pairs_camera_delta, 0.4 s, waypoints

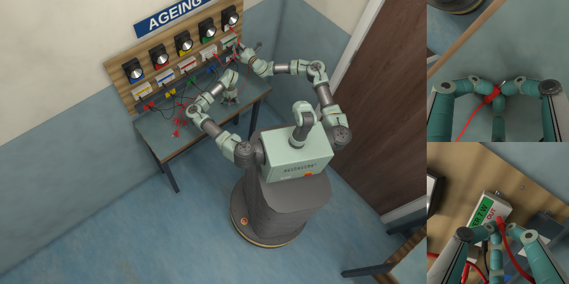R 131 -557 1710, -57 -68 46, 9 51 86, 0, tips 0 -6 147, 2 7 146, -7 1 145. L 99 -240 1799, 4 45 89, -89 41 -17, 11, tips 0 13 131, 13 -8 132, -10 -4 131. Base. Camera 2298, -3 -45 -89

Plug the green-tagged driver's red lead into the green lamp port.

R: position x=+4 y=-2 z=+1 rotation rx=-0.1 ry=+0.4 rz=+0.3 grip=+19 thumb thumb_x=+0 thumb_y=-11 thumb_z=+0 index index_x=+12 index_y=+3 index_z=+0 middle middle_x=-8 middle_y=+7 middle_z=+1 | L: position x=+0 y=+1 z=+1 rotation rx=-0.1 ry=-0.1 rz=+0.3 grip=-11 thumb thumb_x=+0 thumb_y=-2 thumb_z=-1 index index_x=-7 index_y=+4 index_z=-3 middle middle_x=+4 middle_y=-1 middle_z=-1 | base forward=+0 left=+0 turn_left=+0.0
